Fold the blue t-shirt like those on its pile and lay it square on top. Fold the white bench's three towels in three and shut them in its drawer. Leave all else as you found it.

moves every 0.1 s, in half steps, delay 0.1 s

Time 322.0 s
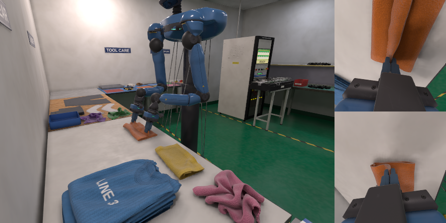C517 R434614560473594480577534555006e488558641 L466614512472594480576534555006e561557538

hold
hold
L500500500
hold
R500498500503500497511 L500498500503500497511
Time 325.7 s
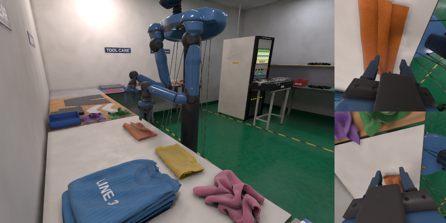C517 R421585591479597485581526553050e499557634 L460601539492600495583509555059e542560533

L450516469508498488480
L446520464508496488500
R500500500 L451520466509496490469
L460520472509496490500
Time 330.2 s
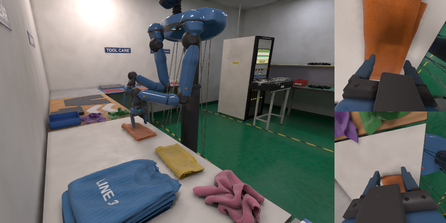C517 R420586589482597487580522556060e496558633 L452608531505600504579493561077e528560533

R507510480503498497500 L527458456495472509500
R510510472505498496504 L533458445495472509497
R516512461505500496500 L536458437495472509500
R523514451502500495500 L540460431495472509497
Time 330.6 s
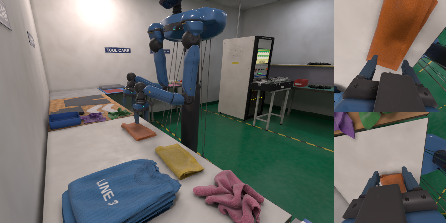C517 R421589584485598490580518558064e492559633 L458598521497600502564501577070e535560533

R530514442502500495500 L542462430495474509500
R535516435503500497504 L540464431495474509496
R539518429503498497500 L536466437495472509500
R540518424502498495500 L531470445492472508497
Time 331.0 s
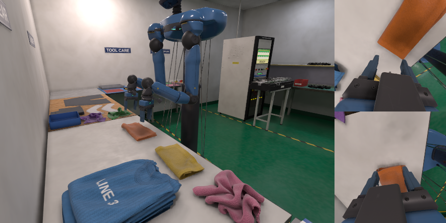C517 R428592570488599492580514558068e486560632 L467590505490599497547507588063e541560535

R541520424504500494500 L526476459492472508500
R542520426504500494504 L518480471495472509500
R539520429502498495500 L509484481501472508500
R536522432502498495500 L505486491505470507500
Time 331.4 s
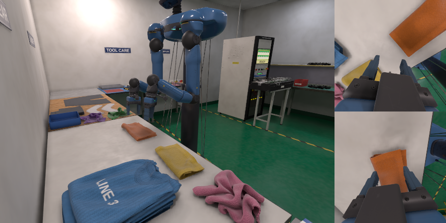C517 R437597554492600496580509559072e479560625 L472584497485598491526513596060e544560537

R533524438502500495500 L504488494507470506500
R527526447501500493500 L502488495509470505496
R522530454501500493500 L502488495509470505500
R519534457502500495503 L503488497507470506495
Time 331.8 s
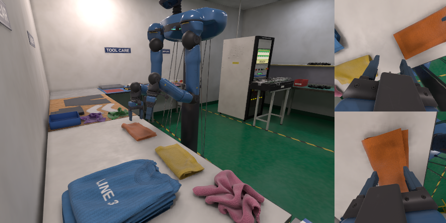C517 R444603540496600498580504559072e475560616 L473582495482598493502508600060e544560537

R516538467502500495500 L503488497507470506500
R513538475502500495500 L505490496507470506500
R507534486 L505490496508470508500
R504532494 L503490497509470507500
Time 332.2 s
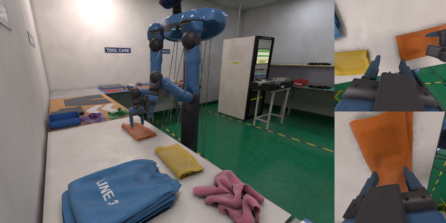C517 R447611533500600500580500559075e473559609 L474579494479598494478502598055e543560538

R502530499 L503490497509468505500
R502526499 L501492497507470506496
R502524499 L501492497507470506500
R500522500 L503492497507470506500
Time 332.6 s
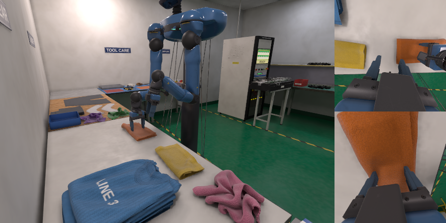C517 R448618533500600500580500559075e473559609 L474577493476597495456494589051e544560538

R500512500500500500497 L503494497508470508500
R500506500500500500490 L502494499509470507500
L499494498509470505500
R500506500500500500490 L498494496507470506497
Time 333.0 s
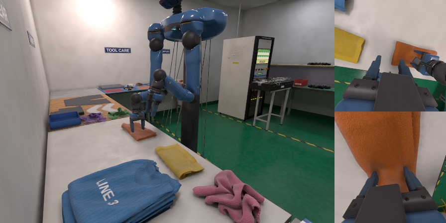C517 R448619533500600500580501559066e473559609 L475576493472596495436486576051e544560539

R501506502502500499490 L501496497507470506500
R501504502502500499490 L501496497507470506495
R501506502500500500490 L499496498508470508500
R499506503500500500490 L500498500509470507497
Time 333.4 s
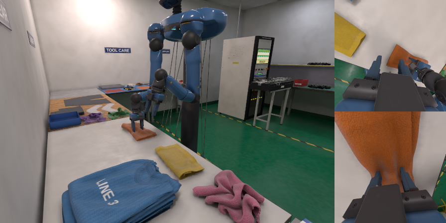C517 R448619533500600500580500559047e473559608 L475575492469595493421479558046e545560540

R499504503500500500490 L500500500509470505500
R499506503500500500490 L500500500507472506500
L500498500503482503500
hold
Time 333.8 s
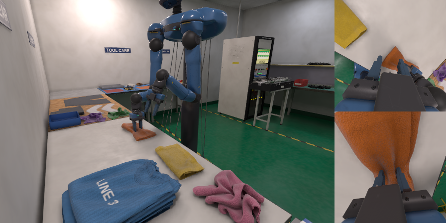C517 R447619533500600500580500560034e473559609 L475575492467594492412472538046e547560542

hold
R501506502502500499490
hold
R498506501500500500497
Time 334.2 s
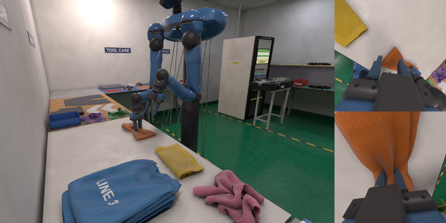C517 R448619533500600500580500559025e473559608 L475575492467594491411472537046e547560542

hold
R501506502500500500490
R501506502500500500490
R498506501500500500493
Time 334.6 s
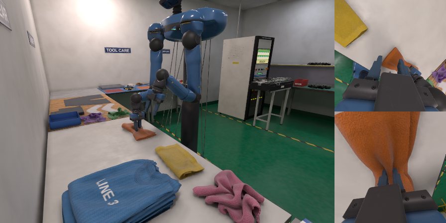C517 R448619533500600500580500559017e473559608 L475575492467594491411472537046e547560541

hold
R500506500500500500492
R500506500500500500492
R498506501500498500493
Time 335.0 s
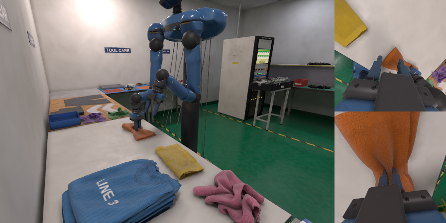C517 R448619533500600500581500559013e473559608 L475574493467594491411472537046e547560541

R498506501500498500493
R500506500500500500493
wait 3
R499492503
R497480503499500503500
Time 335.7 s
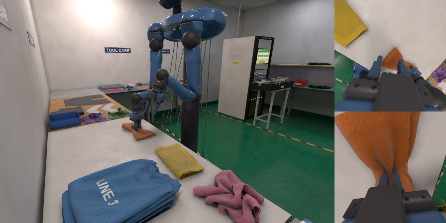C517 R448619533500600500580500559013e473559608 L475575492467594491411473537046e547560541

R495470504
R494464507499498503500
R492462508
R492460508499500503500
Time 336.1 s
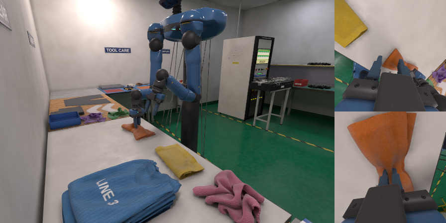C517 R446612534498600499580502560013e473559610 L475575492467594491411473537046e547560541

R491456508496498506500
R489454511495494509500
R486452513495494509500
R483448516497494508500
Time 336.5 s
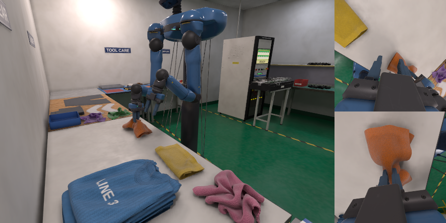C517 R444602536493600496578508561013e474560612 L475575492467594491411473537046e547560541

R479446518495492509500
R476444519495492509500
R474440522496494510500
R472436525496494510500 L500500500
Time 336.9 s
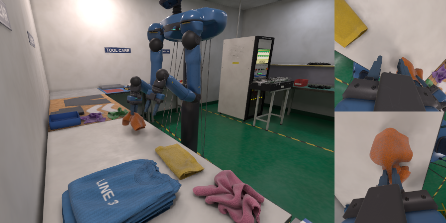C517 R439590540487599491575515565013e475560615 L475575492467594491411473537046e547560541

R470434526495494509500
R476448519497494508500
R487476510
hold
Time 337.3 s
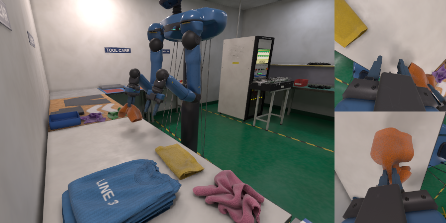C517 R434578545482598488571521567013e474560615 L475575492467594491411473537046e547560541

hold
hold
hold
hold
